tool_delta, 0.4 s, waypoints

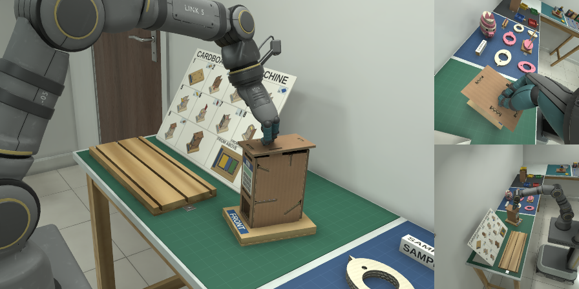R 105 299 769, 16 88 44, 32 38 -87, 0, tips 12 36 105, 18 44 106, 3 41 105. Base. Camera 473, 1 38 92, 100 -3 0

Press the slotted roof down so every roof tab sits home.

R504500496501500500500t501504499i499497499m500501500 B500500500
